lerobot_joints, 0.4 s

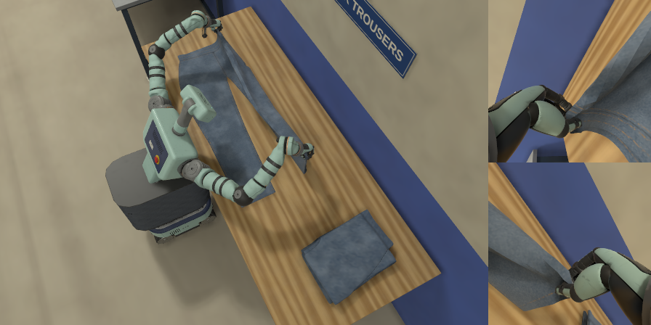R joints 147 94 -83 81 115 -99 45, 666 -425 189, 9 -17 -98, 100 1 9, 0, tips 15 28 105, 18 42 105, 3 40 107. L joints -29 114 81 74 110 -83 24, 633 552 125, 9 28 -96, -100 -1 -10, 1, tips 16 -35 104, 17 -52 103, 4 -45 108. Torso joints 7. Base. Camera 102 -1025 1710, 17 41 -90, 90 -43 -3
{"right_j1.pos": 147.0, "right_j2.pos": 93.9, "right_j3.pos": -82.8, "right_j4.pos": 81.3, "right_j5.pos": 115.3, "right_j6.pos": -98.6, "right_j7.pos": 45.2, "right_grip.pos": 0, "right_thumb_x.pos": 14.6, "right_thumb_y.pos": 28.5, "right_thumb_z.pos": 105.2, "right_index_x.pos": 17.8, "right_index_y.pos": 42.2, "right_index_z.pos": 105.4, "right_middle_x.pos": 3.4, "right_middle_y.pos": 39.5, "right_middle_z.pos": 106.6, "left_j1.pos": -29.0, "left_j2.pos": 113.7, "left_j3.pos": 81.2, "left_j4.pos": 74.1, "left_j5.pos": 109.5, "left_j6.pos": -83.0, "left_j7.pos": 23.7, "left_grip.pos": 1, "left_thumb_x.pos": 15.7, "left_thumb_y.pos": -34.9, "left_thumb_z.pos": 103.6, "left_index_x.pos": 17.3, "left_index_y.pos": -51.9, "left_index_z.pos": 103.1, "left_middle_x.pos": 3.5, "left_middle_y.pos": -45.0, "left_middle_z.pos": 108.1, "t1.pos": 7.4, "forward.pos": 0.0, "left.pos": 0.0, "turn_left.pos": 0.0}

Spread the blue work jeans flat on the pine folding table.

{"right_j1.pos": 147.0, "right_j2.pos": 93.9, "right_j3.pos": -82.8, "right_j4.pos": 81.2, "right_j5.pos": 115.3, "right_j6.pos": -98.6, "right_j7.pos": 45.2, "right_grip.pos": 0, "right_thumb_x.pos": 17.4, "right_thumb_y.pos": 64.4, "right_thumb_z.pos": 86.2, "right_index_x.pos": 15.7, "right_index_y.pos": 21.2, "right_index_z.pos": 93.6, "right_middle_x.pos": 4.8, "right_middle_y.pos": 26.0, "right_middle_z.pos": 98.3, "left_j1.pos": -29.0, "left_j2.pos": 113.7, "left_j3.pos": 81.2, "left_j4.pos": 74.0, "left_j5.pos": 109.6, "left_j6.pos": -83.0, "left_j7.pos": 23.7, "left_grip.pos": 0, "left_thumb_x.pos": 17.2, "left_thumb_y.pos": -63.8, "left_thumb_z.pos": 86.8, "left_index_x.pos": 17.0, "left_index_y.pos": -41.4, "left_index_z.pos": 99.0, "left_middle_x.pos": 4.4, "left_middle_y.pos": -26.3, "left_middle_z.pos": 97.2, "t1.pos": 7.5, "forward.pos": 0.0, "left.pos": 0.0, "turn_left.pos": 0.0}
